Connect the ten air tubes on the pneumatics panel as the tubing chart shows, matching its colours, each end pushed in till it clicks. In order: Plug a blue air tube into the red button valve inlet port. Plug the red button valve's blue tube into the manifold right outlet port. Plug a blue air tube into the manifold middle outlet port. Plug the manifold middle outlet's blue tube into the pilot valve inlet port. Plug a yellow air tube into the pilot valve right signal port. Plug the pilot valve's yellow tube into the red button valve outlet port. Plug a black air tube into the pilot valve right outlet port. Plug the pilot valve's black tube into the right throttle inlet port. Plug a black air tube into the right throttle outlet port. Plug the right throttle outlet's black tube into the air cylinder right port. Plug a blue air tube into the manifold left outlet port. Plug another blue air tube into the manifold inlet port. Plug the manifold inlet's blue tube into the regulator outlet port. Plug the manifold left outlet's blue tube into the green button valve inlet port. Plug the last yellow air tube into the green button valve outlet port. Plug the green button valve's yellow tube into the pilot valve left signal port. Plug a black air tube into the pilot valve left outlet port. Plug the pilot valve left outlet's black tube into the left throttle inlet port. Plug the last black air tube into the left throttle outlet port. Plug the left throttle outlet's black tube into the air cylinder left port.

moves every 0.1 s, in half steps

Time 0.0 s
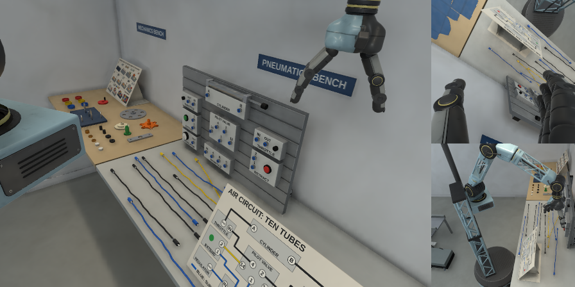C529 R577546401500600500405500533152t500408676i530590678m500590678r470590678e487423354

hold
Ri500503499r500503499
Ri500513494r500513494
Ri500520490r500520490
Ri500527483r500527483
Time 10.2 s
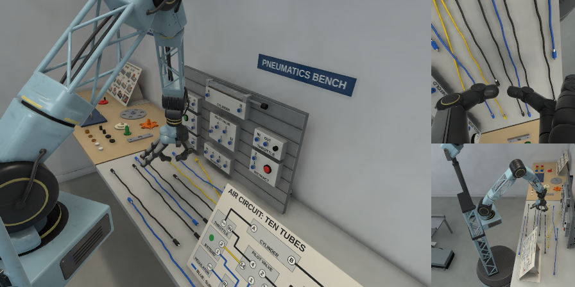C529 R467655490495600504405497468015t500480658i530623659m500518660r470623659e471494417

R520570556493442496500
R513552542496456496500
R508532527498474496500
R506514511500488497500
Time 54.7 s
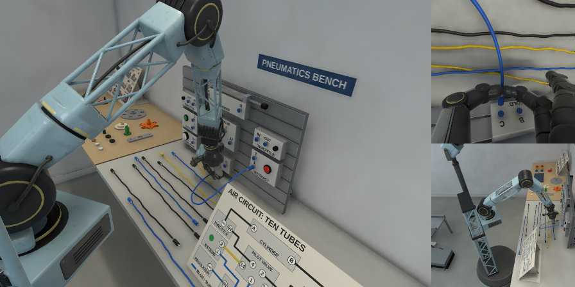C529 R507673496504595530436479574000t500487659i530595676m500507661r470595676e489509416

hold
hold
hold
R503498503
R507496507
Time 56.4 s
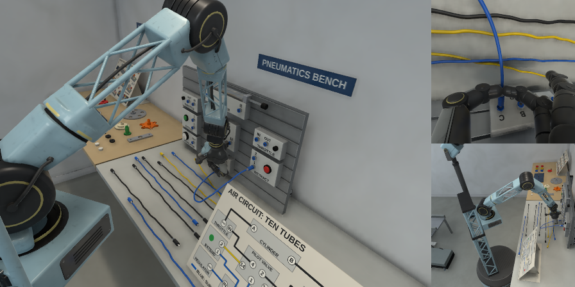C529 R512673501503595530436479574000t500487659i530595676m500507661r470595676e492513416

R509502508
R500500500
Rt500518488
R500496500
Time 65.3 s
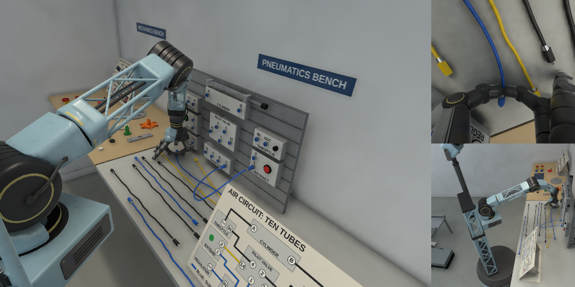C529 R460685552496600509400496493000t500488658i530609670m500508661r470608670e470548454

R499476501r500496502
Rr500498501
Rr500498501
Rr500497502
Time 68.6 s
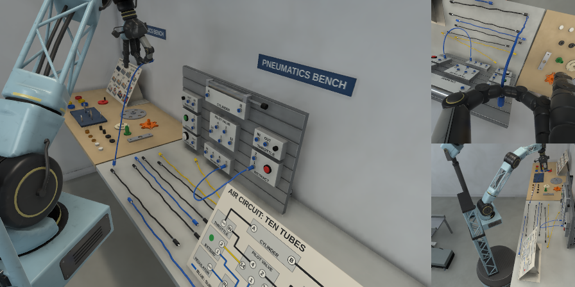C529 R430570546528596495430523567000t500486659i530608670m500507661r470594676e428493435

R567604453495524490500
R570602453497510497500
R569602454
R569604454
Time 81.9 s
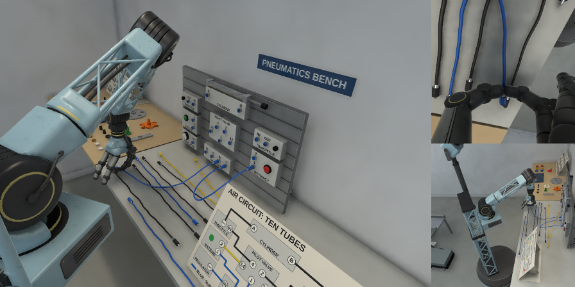C529 R403682507498600497443496418000t500490659i530610668m500510661r470612668e460530451

R500496500i500492505r500493504
R508476500500504500500i500492505r500496502
R521454500501512501500i500492504r500495503
R558450499503532503500i500494503r500494503
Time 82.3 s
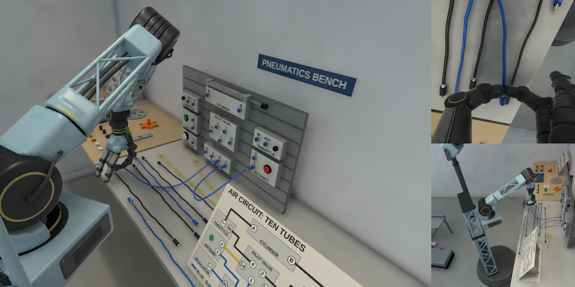C529 R405677507498600498440497420000t500490659i530600674m500510661r470604672e461526449

R599460498504554504500i500495502
R622474500506564505500i500496502
R626486498507566504500r500496501e548468447
R623486498507566501500r500496501e539468451
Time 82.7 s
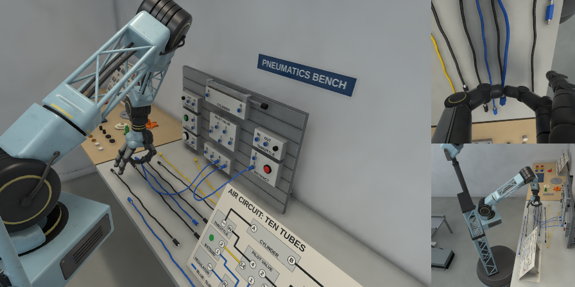C529 R429671507495600504411497454000t500489659i530595676m500510660r470598675e471516437

R623478501507566501500r500497501
R622466500508566500500
R622460500510566498500t500517487
R617452496510566498500m500473481
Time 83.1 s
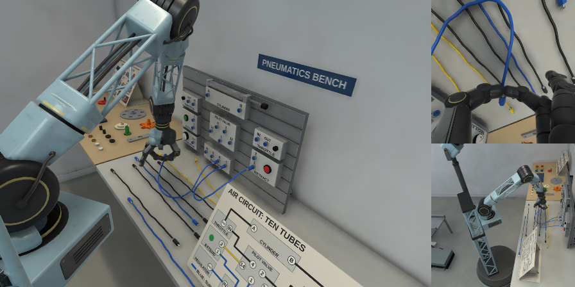C529 R453665507498599511400498497000t500489659i530595676m500510660r470595676e475507427

R613448492508566497500
R610444489507566495500
R604442487505566494500
R607444489504564493500
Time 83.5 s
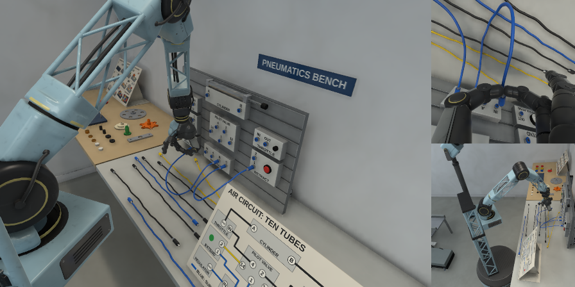C529 R480652505508598517414499552000t500489659i530595677m500510660r470595676e472496419

R609452493504562493500
R585474502503544494500
R551496509501522496500
R523504510t500518487
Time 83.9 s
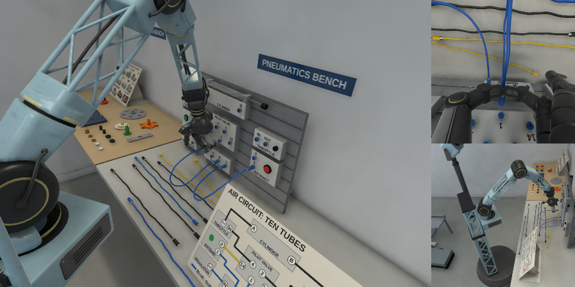C529 R499646505517597515436499577000t500489659i530595677m500510660r470595676e470494418

R507504507
hold
hold
R500500500500500500500
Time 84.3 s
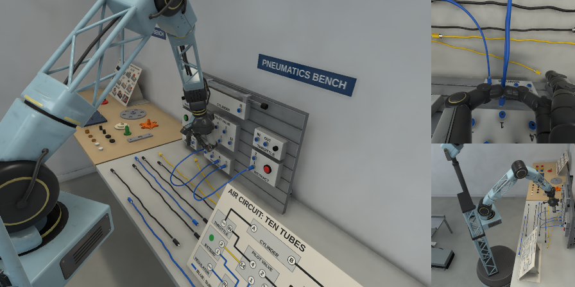C529 R500646506517597515436500577000t500489659i530595677m500510660r470595676e470495419

hold
hold
hold
hold
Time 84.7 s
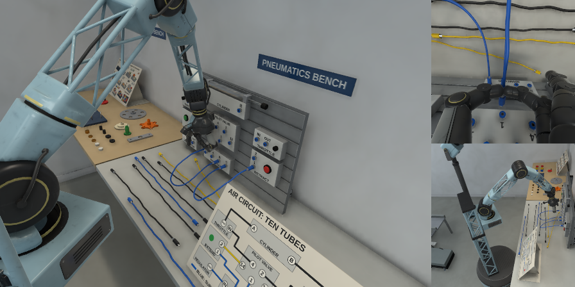C529 R500646506517597515437500577000t500489659i530595677m500510660r470595676e470495419

R501498501
R503496506
R505496507
R505496507e510504495
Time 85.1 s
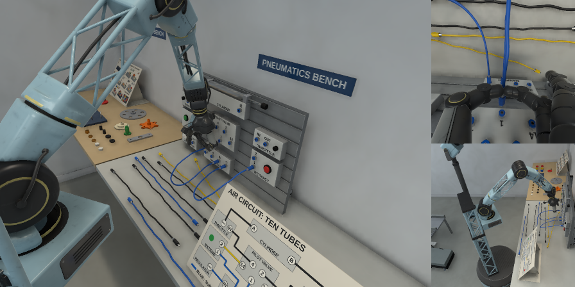C529 R500646507517597514436500577000t500489659i530595677m500510660r470595676e470495419

R505494507
R506492505
R505492507
R506494508
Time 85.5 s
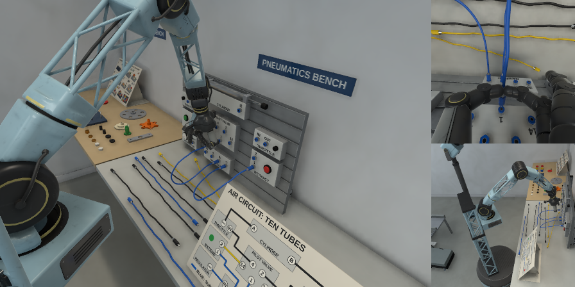C529 R501644508517597514436500577000t500489659i530595677m500510660r470595676e472496418

R507498507
R507502507
R507504507
R507504507
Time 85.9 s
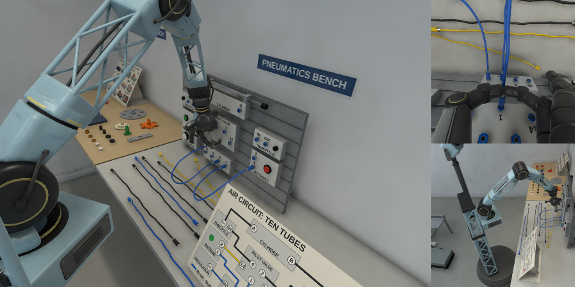C529 R503644510517597515436500577000t500489659i530595677m500510660r470595676e473497419

R507504507
R506504505
R509502505
R510502507
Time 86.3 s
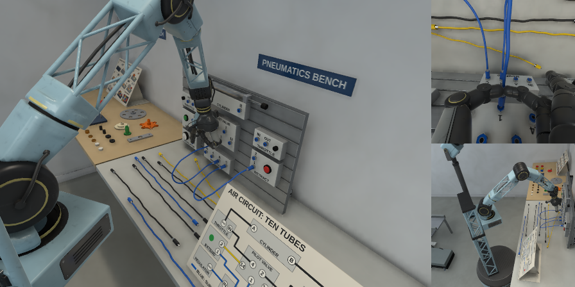C529 R504645511517597514436500577000t500489659i530595677m500510660r470595676e474498420

R500500500
hold
R500496500
hold
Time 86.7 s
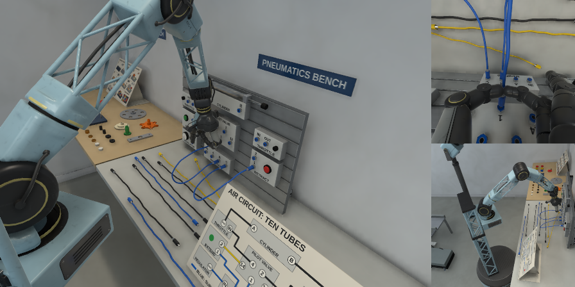C529 R504645511517597515436500577000t500489659i530595677m500510660r470595676e473498420

hold
hold
R504496501
R507494501
R512494505
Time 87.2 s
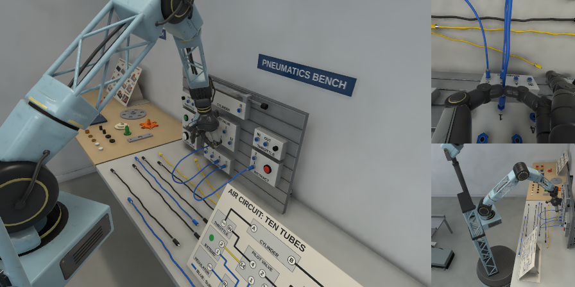C529 R504645511517597514436500577000t500489659i530595677m500510660r470595676e474498419

R516496509
R517496511
R516494512t500517487m500474482
R516494512t500515489i500501499m500477485r500501500
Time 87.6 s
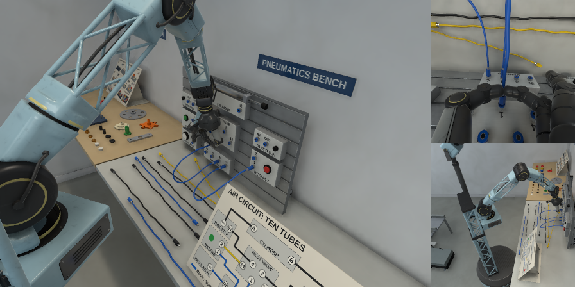C529 R506644512517597514436500577000t500489659i530595677m500510660r470595676e475499419

R516496509t500513490i500504498m500480487r500503499
R513498509i500505497r500504498
R515502511t500513491i500505497m500480488r500505498
Ri500504498m500480487r500504498
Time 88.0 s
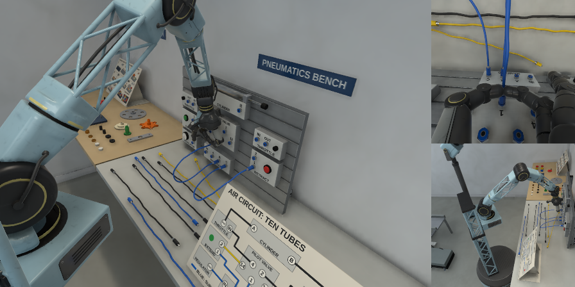C529 R506644512517597514436500577000t500489659i530599674m500510660r470599674e475499420

Rt500512492i500503499m500481489
Rt500510493i500504499m500485491r500503498
Rt500508495i500504498m500488494r500505497
R513500509t500506495i500505497m500491495r500506497
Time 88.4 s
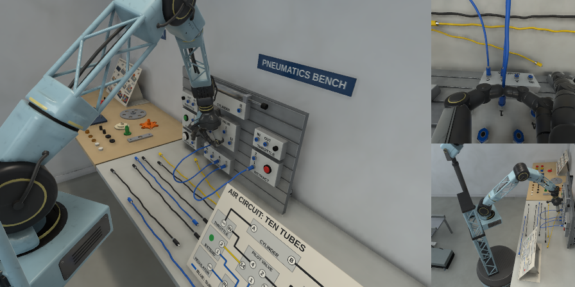C529 R506644512517597514436500577000t500489659i530605672m500510660r470604671e475499420

R507500504t500503497i500508495m500495497r500509495
R501500499t500497498i500514490m500502499r500514491
R500500497t500493499i500515488m500507500r500515489
Rt500492499i500513490m500508500r500511491
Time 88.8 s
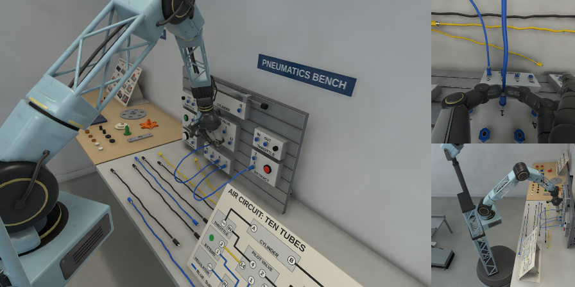C529 R507644512518597515437500577006t500484658i530620661m500514660r470620661e474498419

R500502500m500507501r500506494
Rt500497500m500503500r500503497
Rr500505496
Rr500503497
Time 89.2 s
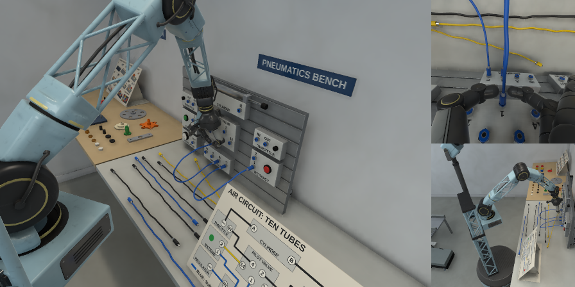C529 R506644512517597515437500577015t500480658i530625656m500518660r470622660e474499419

Rr500503497
hold
hold
R486478498500496500500
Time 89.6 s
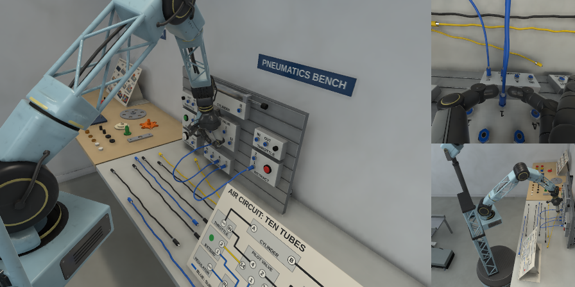C529 R506644512517597514436500577015t500480658i530625657m500518660r470624657e474499419

R469460501499490501500
R442464525497470503500
R422488553495448506500
R418514572495438506500
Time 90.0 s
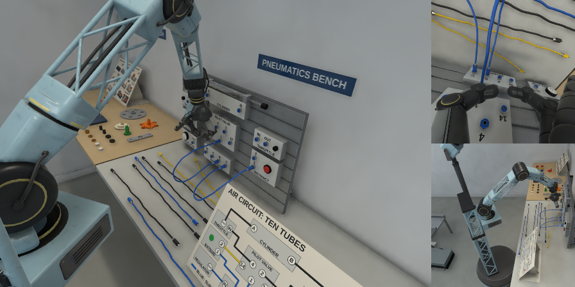C529 R492638519511598516417500556015t500480658i530625657m500518660r470625657e474497418

R420528576495436506500
R416538572493436505500
R414546565493438505500
R408552554492438503500
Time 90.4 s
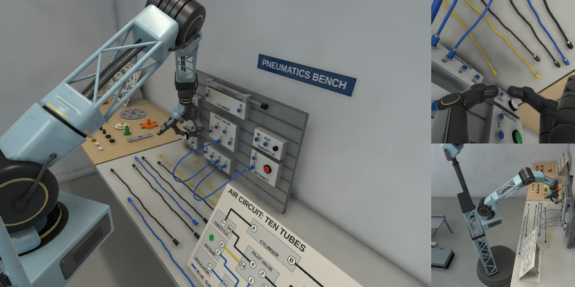C529 R474647534500599512401499511015t500480658i530625657m500518660r470625657e479512428

R404556546490438502500e503582559
R403558547490438502500e492586563
R403558553492438500500e475588569
R405554557491436498500
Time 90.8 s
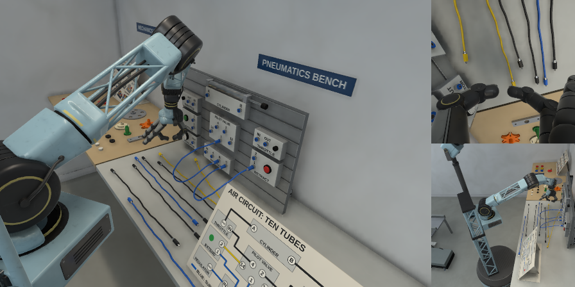C529 R453659545496600503407497464015t500480658i530625657m500518660r470625657e477531442

R408550557491440498500
R433538544494456497500
R460524526499474499500
R482508511501488499500
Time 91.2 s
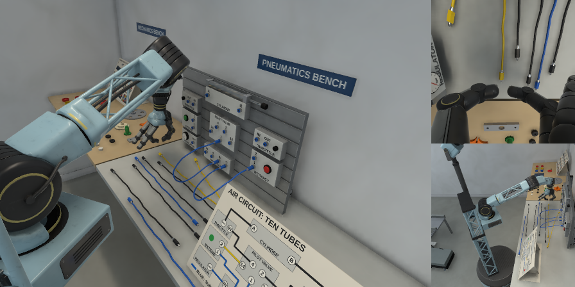C529 R440667553497600498421496438015t500480658i530625657m500518660r470625657e467545454

R493502505501496499500
R497500503
hold
hold
hold
